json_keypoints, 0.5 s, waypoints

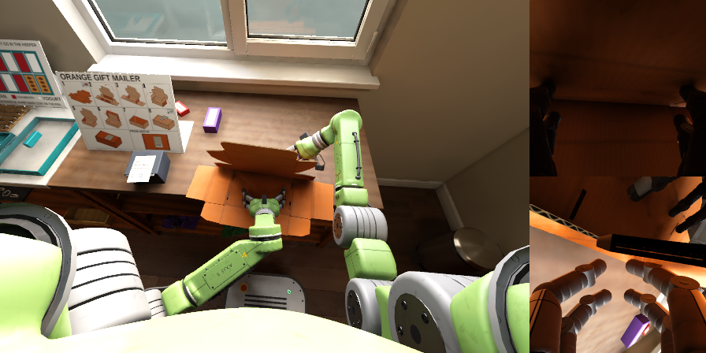R 536 -34 70, -11 66 -74, -47 62 62, 19, tips 19 -19 148, 18 16 147, -18 14 146, -18 -15 147. L 422 34 28, 77 8 -63, -10 99 0, 126, tips 18 73 147, 18 -73 147, -18 -74 147, -18 74 147. Base. Head 4 59. Camera 98 5 699, 51 4 -86, 8 -100 0
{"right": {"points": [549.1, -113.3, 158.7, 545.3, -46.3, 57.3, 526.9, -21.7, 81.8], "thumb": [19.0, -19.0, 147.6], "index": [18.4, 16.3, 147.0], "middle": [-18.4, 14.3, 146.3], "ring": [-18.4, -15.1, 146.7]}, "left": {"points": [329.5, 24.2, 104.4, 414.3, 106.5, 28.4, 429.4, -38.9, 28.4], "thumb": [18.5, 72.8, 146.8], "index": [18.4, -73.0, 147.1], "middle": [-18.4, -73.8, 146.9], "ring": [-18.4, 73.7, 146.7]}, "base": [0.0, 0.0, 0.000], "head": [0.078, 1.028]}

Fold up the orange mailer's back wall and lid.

{"right": {"points": [606.4, -174.5, 151.0, 623.4, -104.4, 47.8, 570.4, -70.4, 90.1], "thumb": [18.3, -37.7, 146.7], "index": [18.4, 38.2, 146.5], "middle": [-18.4, 38.1, 146.3], "ring": [-18.4, -37.5, 146.7]}, "left": {"points": [328.9, 25.9, 94.8, 412.7, 102.8, 17.5, 427.6, -31.1, 17.7], "thumb": [23.5, 71.2, 146.7], "index": [18.4, -69.0, 148.0], "middle": [-18.4, -73.7, 147.0], "ring": [-18.4, 74.0, 146.9]}, "base": [0.2, 0.0, 0.000], "head": [0.078, 1.026]}
